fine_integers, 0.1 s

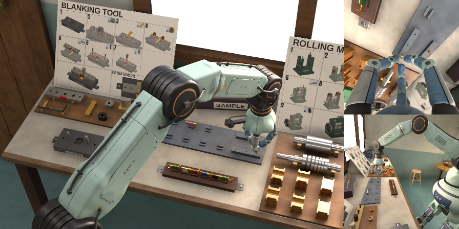R 472 -385 865, 0 1 -100, 99 -14 -1, 14, tips 0 -15 147, 13 8 146, -13 7 147. Camera -641 -396 2171, 67 16 -73, 18 -98 -5
47239,-38473,86531,-23621,-20545,-55,1378,0,-1480,14655,1310,759,14638,-1269,748,14671

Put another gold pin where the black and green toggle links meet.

47370,-38516,86335,-23667,-20589,-66,1395,0,-1489,14655,1263,729,14677,-1289,716,14695
